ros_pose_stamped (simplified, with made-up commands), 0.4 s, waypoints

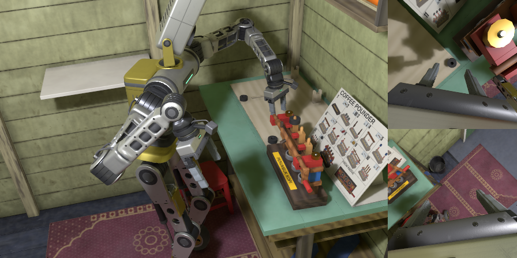R 335 -471 422, 42 0 -91, 0 -100 0, 110. L 419 243 181, 14 -3 -99, -46 -89 -4, 61. Base. Camera 623 -1301 1162, -30 77 -57, 95 32 -7
right_pose: {position: {x: 0.3354, y: -0.4708, z: 0.4217}, orientation: {x: 0.977, y: -0.001, z: 0.215, w: 0.002}}
right_gripper: {position: 0.1100}
left_pose: {position: {x: 0.4194, y: 0.2427, z: 0.1808}, orientation: {x: -0.969, y: 0.236, z: -0.070, w: 0.001}}
left_gripper: {position: 0.0613}
base: {forward: 0.0000, left: 0.0000, turn_left: 0.000}

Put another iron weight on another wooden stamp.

right_pose: {position: {x: 0.3354, y: -0.4708, z: 0.4216}, orientation: {x: 0.977, y: -0.001, z: 0.214, w: 0.003}}
left_pose: {position: {x: 0.3989, y: 0.2499, z: 0.0635}, orientation: {x: -0.976, y: 0.201, z: -0.088, w: -0.016}}
base: {forward: 0.0000, left: -0.0001, turn_left: 0.000}
